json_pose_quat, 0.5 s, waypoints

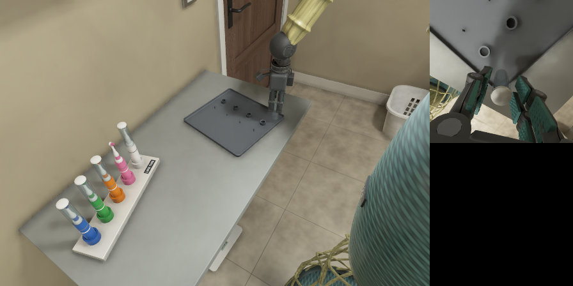R 503 -437 73, 0 0 -100, 19 -98 0, 41. Base. Camera 290 367 724, 37 -59 -72, -88 -46 -7
{"arm": {"position": [0.503, -0.437, 0.073], "rotation": [0.000, -0.995, -0.097, 0.000], "gripper": 0.041}, "base": [0.000, 0.000, 0.000]}

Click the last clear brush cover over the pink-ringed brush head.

{"arm": {"rotation": [-0.002, -0.996, -0.093, 0.001], "gripper": 0.001}, "base": [0.000, 0.000, -0.001]}
